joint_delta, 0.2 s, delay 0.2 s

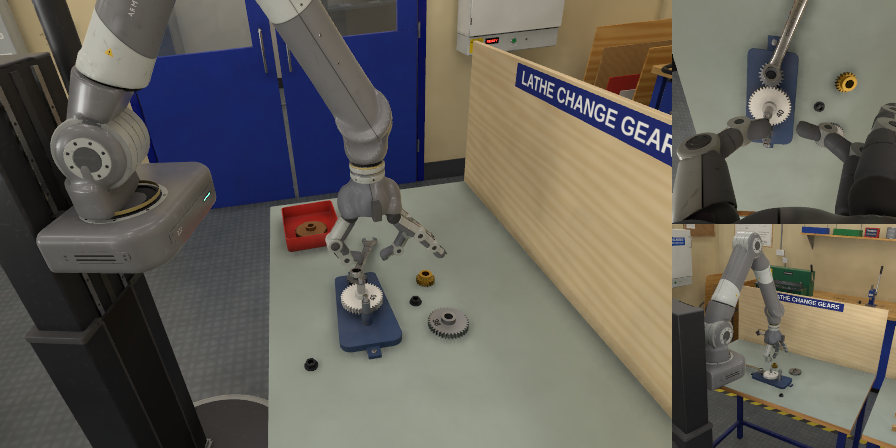R joints -10 26 -2 125 -7 33 -17, 482 65 112, 0 0 -100, 96 29 0, 31, tips 0 -28 158, 30 123 159, 0 26 160, -30 124 157. Torso joints 860. Base. Camera 544 -642 619, -15 85 -51, 99 12 -9

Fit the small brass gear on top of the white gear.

R454581497342480594535501t500500500i500503497m500500500r500500501 B500500500
